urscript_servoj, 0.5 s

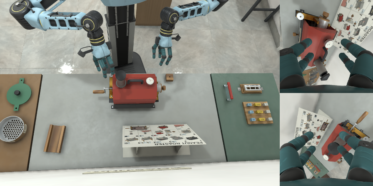R joints 73 67 -63 132 64 -86 -134, 477 -223 1255, 53 2 -85, -82 -26 -52, 52, tips 19 -34 131, 19 34 131, -19 34 131, -19 -34 130. L joints 69 46 -78 131 49 -80 -94, 447 72 1175, 49 -21 -84, 87 11 48, 60, tips 18 38 131, 19 -38 131, -19 -38 131, -19 39 131. Torso joints 912. Base. Camera 881 -247 2026, -31 17 -93, 30 95 8
servoj([1.2743, 1.1712, -1.1045, 2.2986, 1.1221, -1.5060, -2.3392]) # right
rq_move(135) # right
set_thumb([0.019, -0.034, 0.131]) # right
set_index([0.019, 0.034, 0.131]) # right
set_middle([-0.019, 0.034, 0.131]) # right
set_ring([-0.019, -0.034, 0.130]) # right
servoj([1.2095, 0.8098, -1.3623, 2.2833, 0.8601, -1.3911, -1.6378]) # left
rq_move(118) # left
set_thumb([0.018, 0.038, 0.131]) # left
set_index([0.019, -0.038, 0.131]) # left
set_middle([-0.019, -0.038, 0.131]) # left
set_ring([-0.019, 0.039, 0.131]) # left
set_torso([0.912])
set_base([0.000, 0.000, 0.0000])

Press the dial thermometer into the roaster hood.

set_thumb([0.019, -0.035, 0.130]) # right
set_middle([-0.019, 0.035, 0.131]) # right
set_ring([-0.019, -0.035, 0.130]) # right
servoj([1.2097, 0.8029, -1.3635, 2.2783, 0.8587, -1.3923, -1.6365]) # left
set_thumb([0.018, 0.039, 0.131]) # left
set_ring([-0.019, 0.038, 0.131]) # left
set_base([0.000, 0.000, -0.0002])
